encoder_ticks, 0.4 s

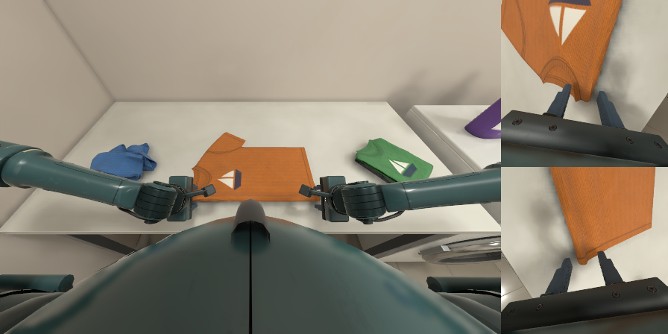R joints 86 59 -124 140 -153 70 9, 352 -213 834, 49 0 -87, 87 0 49, 46. L joints 87 49 -126 138 -153 73 17, 356 180 831, 50 0 -86, -86 -1 -50, 46. Torso joints 384. Base. Head 0 52. Camera 104 0 1305, 62 0 -79, 0 -100 0
3026,2720,633,3640,304,2848,2147,46,3042,2608,612,3623,308,2882,2246,46,384,0,0,2048,2048,2640

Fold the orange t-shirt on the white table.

3053,2737,645,3679,359,2870,2130,46,3070,2623,626,3665,362,2902,2234,46,384,0,0,2048,2048,2639
